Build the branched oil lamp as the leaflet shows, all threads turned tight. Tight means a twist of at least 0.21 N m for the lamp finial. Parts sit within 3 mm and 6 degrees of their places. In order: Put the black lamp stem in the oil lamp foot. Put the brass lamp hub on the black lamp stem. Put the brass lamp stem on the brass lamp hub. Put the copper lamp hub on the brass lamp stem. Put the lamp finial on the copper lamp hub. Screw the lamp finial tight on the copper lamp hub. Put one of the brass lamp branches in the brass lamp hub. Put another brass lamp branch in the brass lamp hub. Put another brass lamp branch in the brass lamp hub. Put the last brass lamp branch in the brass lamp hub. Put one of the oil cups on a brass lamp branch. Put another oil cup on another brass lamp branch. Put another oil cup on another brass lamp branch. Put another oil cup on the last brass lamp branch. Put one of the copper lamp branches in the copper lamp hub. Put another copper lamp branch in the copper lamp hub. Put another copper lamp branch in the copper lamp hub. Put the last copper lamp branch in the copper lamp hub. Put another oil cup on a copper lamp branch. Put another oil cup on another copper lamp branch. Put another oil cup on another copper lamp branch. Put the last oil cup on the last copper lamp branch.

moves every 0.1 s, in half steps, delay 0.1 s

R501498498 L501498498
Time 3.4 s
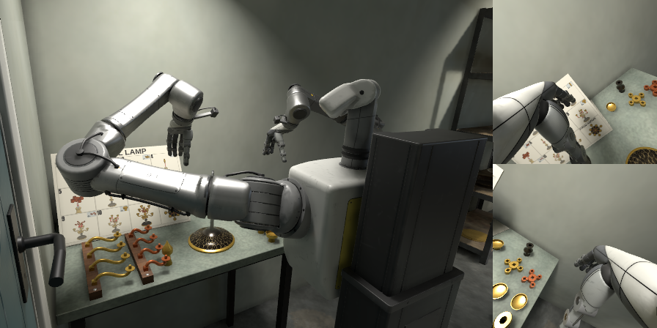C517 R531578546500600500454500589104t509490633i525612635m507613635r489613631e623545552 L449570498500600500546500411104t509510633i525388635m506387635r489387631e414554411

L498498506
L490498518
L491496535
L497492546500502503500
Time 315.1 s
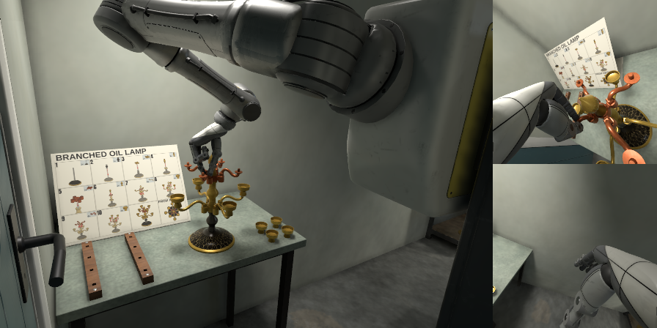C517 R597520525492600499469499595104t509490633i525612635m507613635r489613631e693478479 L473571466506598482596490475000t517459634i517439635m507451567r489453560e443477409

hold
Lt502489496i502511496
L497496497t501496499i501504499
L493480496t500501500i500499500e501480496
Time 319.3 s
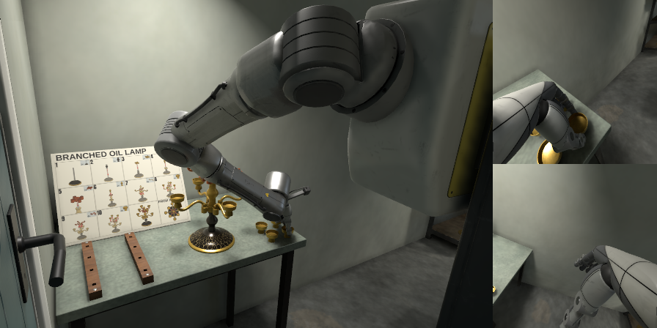C517 R597520525492600499469499595104t509490633i525612635m507613635r489613631e693477479 L541628490530595501514496401023t514478634i516424636m507453578r489456570e464538421

L498478499t501487498m500500497r500500497
L498482499t501487498m500500497r500500497
Lt501487498m500500497r500500497
Lt501487498m500500497r500499497
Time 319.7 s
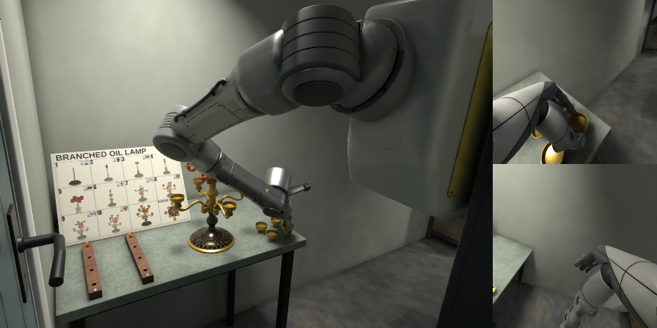C517 R597520525492600499469499595104t509490633i525612635m507613635r489613631e693477479 L541625491530595501514496401023t514478634i516424635m507453574r489456566e463535422

Lt501487498m500500497r500499497
L498494499t501488498m500500497r500499497
L494476498t501488498m500499497r500499498
L484452497t501488498
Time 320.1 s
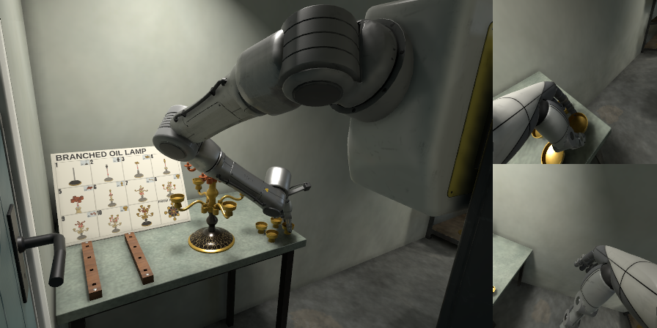C517 R597520525492600499469499595104t509490633i525612635m507613635r489613631e693477479 L541625491530595501514496401023t514477634i516424635m507453570r489455562e463535422

L467426498t501488498m500499499r500498499e463436500
L450406496500498500500t500488498m500499499e453414496
L430390495500492500500t500488498e444398485
L419384493499484502500t500488498e443394474
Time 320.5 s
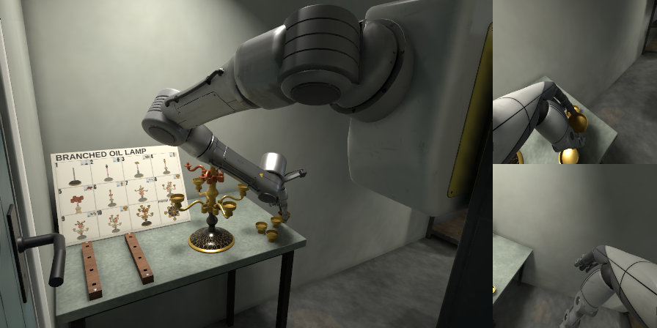C517 R597520525492600499469499595104t509490633i525612635m507613635r489613631e693478479 L535611491530595501515497401023t514478634i516424635m507452568r489453560e456524421

L410384490497470503500t500488498e451398471
L407384491496456507500t500488498e463396476
L404388488492446512500t500488498e478398486
Re496504505 L401390488491438513500t500488498e486400488
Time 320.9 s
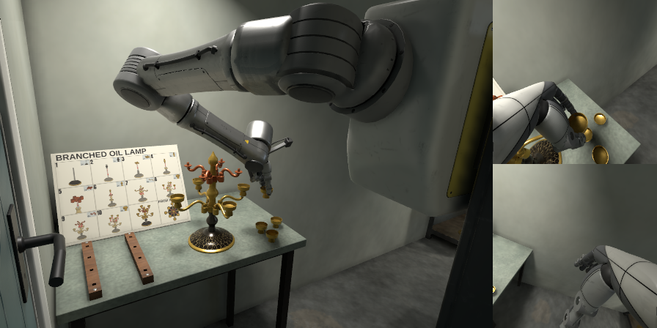C517 R597520525492600499469499595104t509490633i525612635m507613635r489613631e693478479 L518589489527596506534496406024t514478634i516424635m507451567r489453560e446503415

L396396486493428508500t500488498e489416479
L394402484499422502500t500488498e484432470
L397414481508420494500t500488498e482452463
L404428482515422492500t500488498e482470463
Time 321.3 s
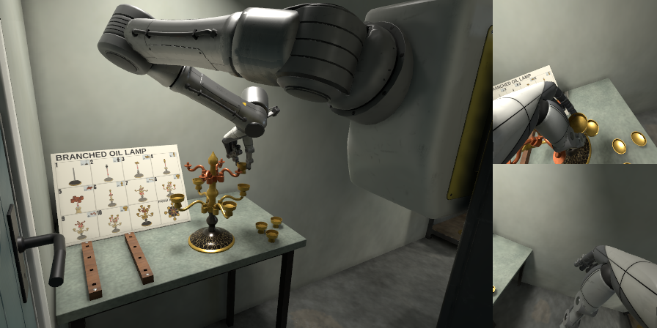C517 R597520526492600499469499595104t509490633i525612635m507613635r489613631e693478479 L494565487518597515578495438024t514478634i516424635m507451567r489453560e441484407

L423456488514436493500t500488498e489486477
L446476498507454498500t500488498
L468496509503474500500t500488498
L484512515t500488498
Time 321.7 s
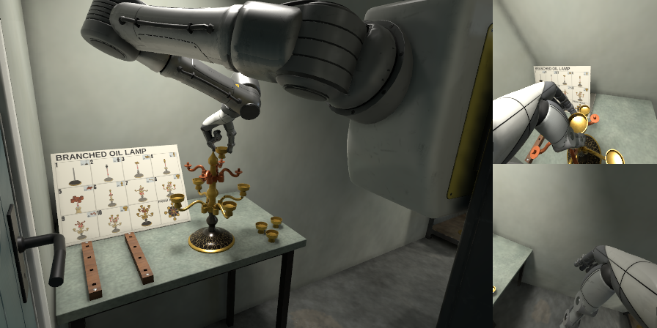C517 R597520525492600499469499595104t509490633i525612635m507613635r489613631e693478479 L481557486514595529595495470024t514478634i516424635m507451567r489453560e439482403

L494512510t500488498
L497504503t499488498
Lt499488498
Lt499488498
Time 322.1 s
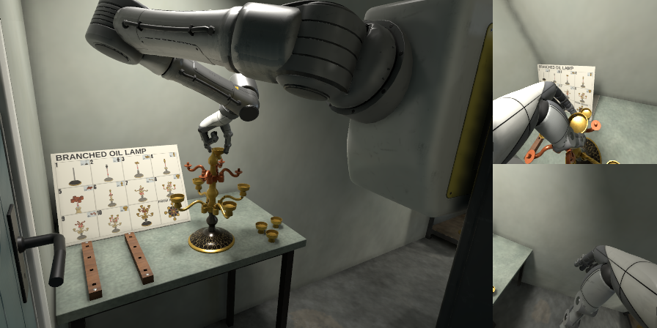C517 R597520526492600499469499595104t509490633i525612635m507613635r489613631e693478479 L479559489513595530597495474024t514478634i516424635m507451567r489453560e440483405

Lt499487498
Lt499487498
Re495496506 L503496508499500502500t499487498
L508496528497500500500t499487498
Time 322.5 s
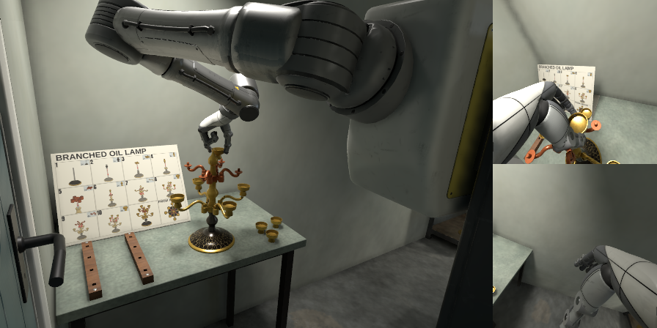C517 R597520525492600499469499595104t509490633i525612635m507613635r489613631e693478479 L479559489513595530597495474024t514478634i516424635m507451567r489453560e440483405

L511496539497500500500t499487497
L512502537497500500500t499487497
L508502528t499487497
L505504515t499488498i502512498
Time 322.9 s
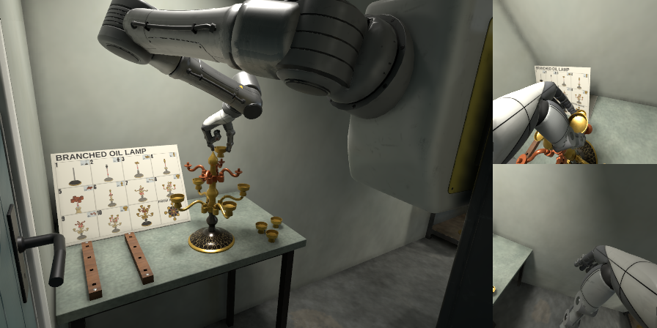C517 R597520525492600499469499595104t509490633i525612635m507613635r489613631e693477479 L481560495513595527597495475023t514477634i516424635m507451567r489453560e443483411

L502508504t499488498
L498512499t499488498
L497514497t499488497
L500516497t499488497
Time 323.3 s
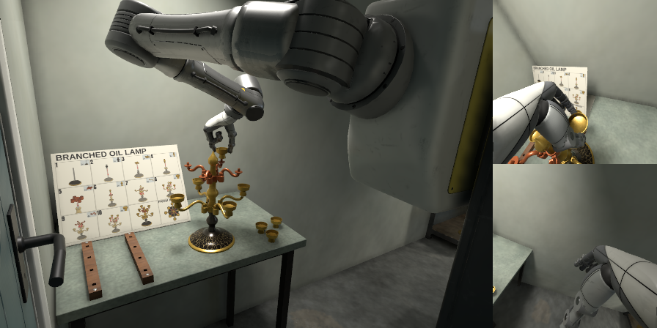C517 R597520525492600499469499595104t509490633i525612635m507613635r489613631e693477479 L481562498512595527597495475024t514478634i517424636m507451567r489453560e444485413

L500512497t499488497
Lt499488498
Lt499488498
Lt499488498
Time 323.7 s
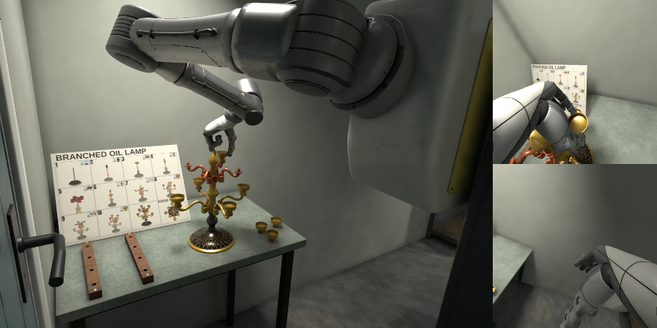C517 R597520525492600499469499595104t509490633i525612635m507613635r489613631e693477479 L481564498512595527597495475024t514477634i517424636m507451567r489453560e445487414

Lt499488498
L500498497t499488498
Lt499491499i501509498
Lt499497500i500503500
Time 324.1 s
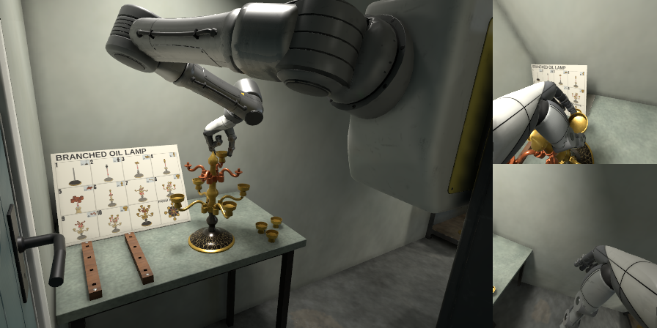C517 R597520525492600499469499595104t509490633i525612635m507613635r489613631e693477479 L481564498512595527597495475024t514478634i517424636m507451567r489453560e445487414

Lt500501500i500499500
hold
L500494497i500499500
L501480496t500501500e503484503
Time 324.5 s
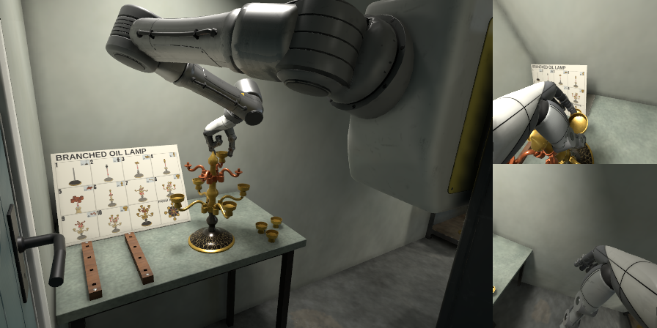C517 R597520525492600499469499595104t509490633i525612635m507613635r489613631e693477479 L481564498512595527597495475026t514479634i516422636m507451567r489453560e445487414

L502460494500502500500t499503500i500497500
L508432491500508500500t499507500i500492500m500501504r500501503
L519414487497520500500t498509500i500489500m500502507r500503506
L541420483493552499500t499506500i500492500m500501509r500503507e491446471
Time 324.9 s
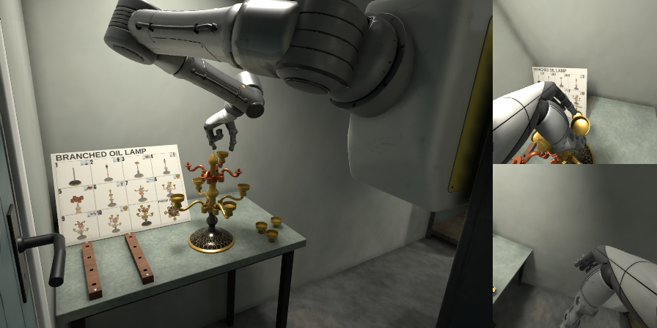C517 R597520525492600499469499595104t509490633i525612635m507613635r489613631e693477479 L483555497513595527596495471033t513484634i516417636m507452569r489454562e444479411

L560444483490580499500t500502500m500501508r500502507e488456465
L570484492487596499500r500501505e491478476
L575522502486602501500m500500503e502500501
L579558513486602504500r500500502e510518525
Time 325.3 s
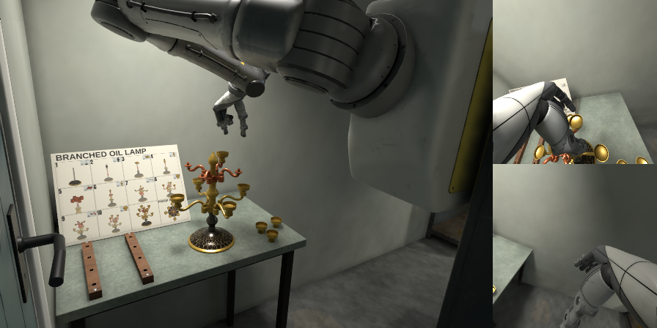C517 R597520525492600499469499595104t509490633i525612635m507613635r489613631e693477479 L493546494522597512573492432039t512488634i516411636m507454578r489457569e442473407

L581580520490602505500m500499501e523532547
L578600526493600505500e534544562
L574610530497596503500m500500501e546546572
L569616534502588501500e559550581
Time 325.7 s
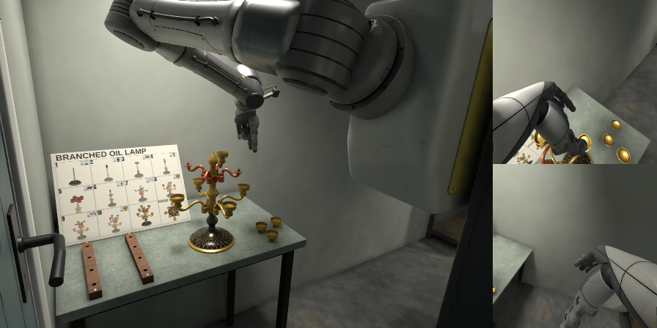C517 R597520525492600499469499595104t509490633i525612635m507613635r489613631e693477479 L509561498518598488511486402039t512487634i516411636m507453580r489457571e446477415

L563614534504580498500
L550604531503568497500
L540592527504556498500
L531578525504546498500
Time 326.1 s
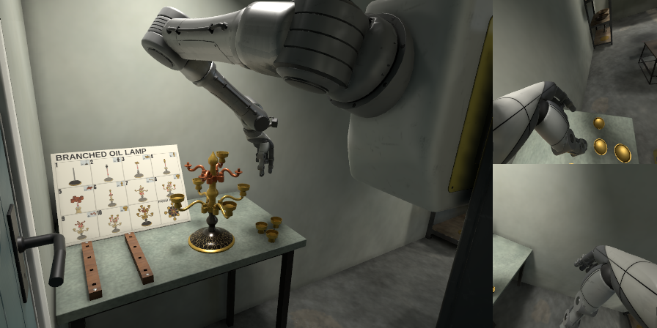C517 R597520525492600499469499595104t509490633i525612635m507613635r489613631e693477479 L523585505508598480452486413039t512487634i516411636m507453580r489457571e463486434

L530576521503542500500
L527578521503544500500
L528584519502546501500
L525584517502544501500
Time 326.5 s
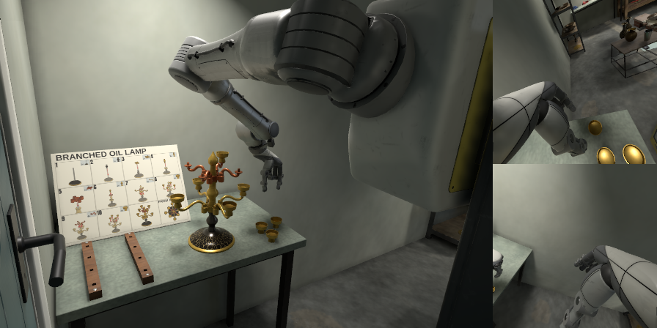C517 R597520525492600499469499595104t509490633i525612635m507613635r489613631e693477479 L528600510503598480430488429039t512487634i516411636m507453580r489457571e470501439

L521576513503540503500
L513560503504530501500
L507542498503520500500
L501520496502510501500
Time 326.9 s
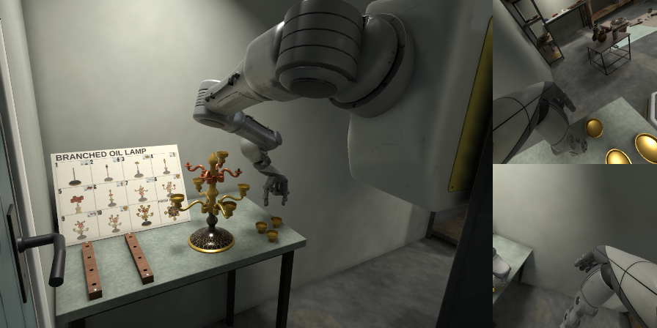C517 R597520526492600499469499595104t509490633i525612635m507613635r489613631e693477479 L532617513497598480413488452039t512487634i516411636m507453580r489457571e484523441

L498506496502504501500
hold
hold
hold
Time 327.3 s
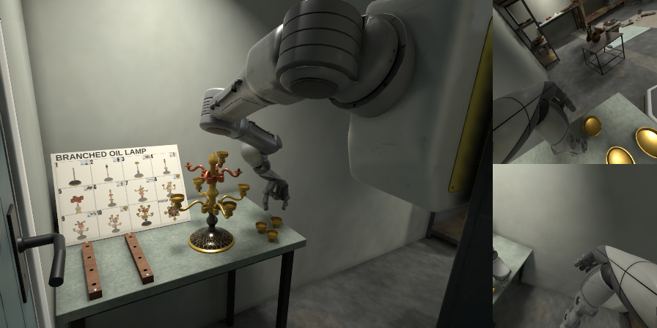C517 R597520525492600499469499595104t509490633i525612635m507613635r489613631e693477479 L532619513496598481412488455039t512487634i516411636m507453580r489457571e485524441

hold
L498496496
L498494496
hold
hold
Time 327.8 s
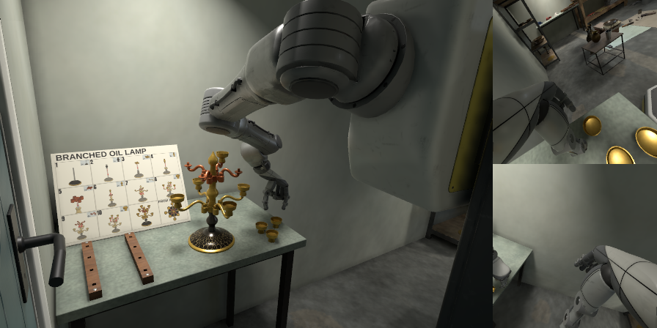C517 R597520525492600499469499595104t509490633i525612635m507613635r489613631e693477479 L532618513496598481412488455039t512487634i516411636m507453580r489457571e485524441

hold
L502518486t500499500i500503500e507510501
L505536476t501497500i500504500
L507544471
L505536473i500505500
